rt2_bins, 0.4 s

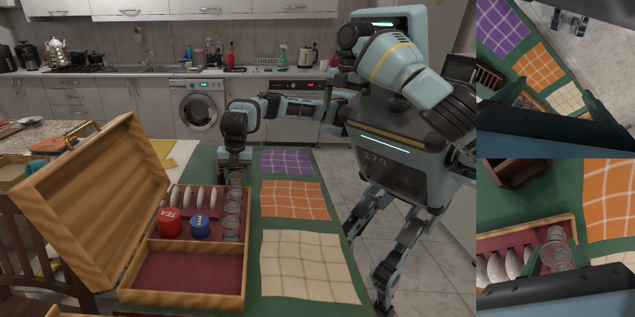R 642 -224 900, 0 0 -100, -80 60 0, 47. L 361 -57 1137, 0 0 -100, 0 100 0, 110. Base. Camera 1048 425 1386, -48 -75 -46, -84 55 -1

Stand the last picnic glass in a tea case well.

0 128 128 125 128 128 128 154 128 128 128 128 128 128 0 128 128 128
